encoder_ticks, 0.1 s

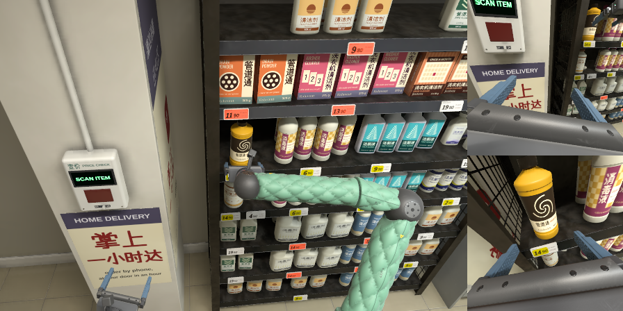R joints 0 134 31 114 76 -89 -94, 638 -472 332, 60 -70 -40, -76 -65 0, 110. L joints 64 31 -26 125 -114 62 7, 689 35 173, 55 -83 -7, -83 -52 -21, 110. Torso joints 349. Camera 97 291 1141, 47 -62 -63, -78 -63 3
2048,3574,2405,3343,2909,1031,980,110,2776,2397,1748,3472,748,2749,2127,110,349

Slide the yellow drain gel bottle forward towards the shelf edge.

done
